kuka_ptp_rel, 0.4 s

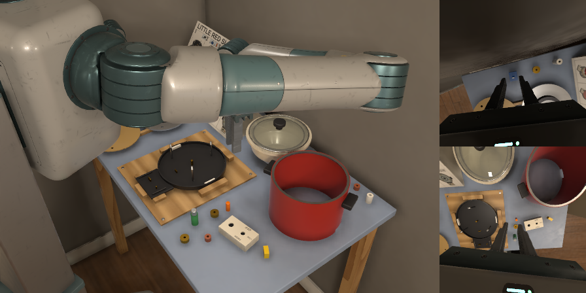R joints 79 42 -101 130 -108 82 -58, 433 -169 224, -1 0 -100, -52 -85 1, 27. L joints 31 45 -38 87 45 -89 88, 591 453 79, 5 12 -99, 90 -43 0, 36. Torso joints 881. Base. Camera -306 -674 961, 62 46 -64, 58 -81 -2

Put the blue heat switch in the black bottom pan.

R: PTP_REL {A1 -10.53, A2 -0.73, A3 -3.21, A4 -4.59, A5 -12.41, A6 -3.88, A7 10.61}
L: PTP_REL {A1 0.08, A2 -0.04, A3 0.03, A4 -0.15, A5 0.05, A6 -0.06, A7 0.04}
